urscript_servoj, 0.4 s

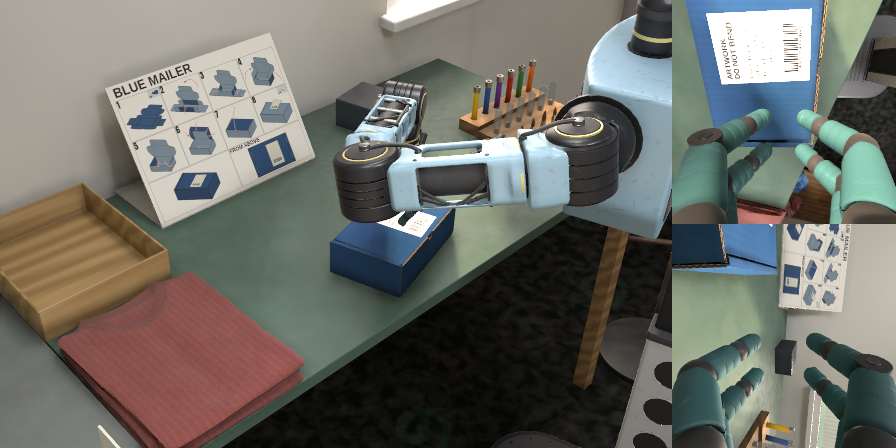R joints -42 46 -30 134 104 50 -83, 353 -202 927, 97 0 -24, 24 0 97, 39, tips 18 -28 131, 19 28 131, -19 27 131, -19 -28 131. L joints 79 30 -93 106 78 -84 77, 413 54 944, 1 -1 -100, -100 1 -1, 22, tips 18 19 131, 19 -19 131, -19 -19 132, -19 19 131. Torso joints 758. Base. Camera -128 1197 1807, 41 -70 -58, -86 -51 0
servoj([-0.7319, 0.8027, -0.5310, 2.3469, 1.8082, 0.8664, -1.4526]) # right
rq_move(165) # right
set_thumb([0.018, -0.028, 0.131]) # right
set_index([0.019, 0.028, 0.131]) # right
set_middle([-0.019, 0.027, 0.131]) # right
set_ring([-0.019, -0.028, 0.131]) # right
servoj([1.3803, 0.5151, -1.6189, 1.8582, 1.3626, -1.4679, 1.3493]) # left
rq_move(205) # left
set_thumb([0.018, 0.019, 0.131]) # left
set_index([0.019, -0.019, 0.131]) # left
set_middle([-0.019, -0.019, 0.132]) # left
set_ring([-0.019, 0.019, 0.131]) # left
set_torso([0.758])
set_base([0.000, 0.000, 0.0000])

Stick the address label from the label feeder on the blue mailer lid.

servoj([-0.7310, 0.8009, -0.5317, 2.3461, 1.8083, 0.8672, -1.4540]) # right
set_thumb([0.018, -0.027, 0.131]) # right
set_index([0.019, 0.027, 0.131]) # right
set_middle([-0.019, 0.028, 0.131]) # right
servoj([1.4081, 0.9301, -1.5742, 2.0760, 1.4195, -1.4938, 1.1441]) # left
rq_move(204) # left
set_index([0.019, -0.019, 0.132]) # left
set_middle([-0.019, -0.019, 0.131]) # left
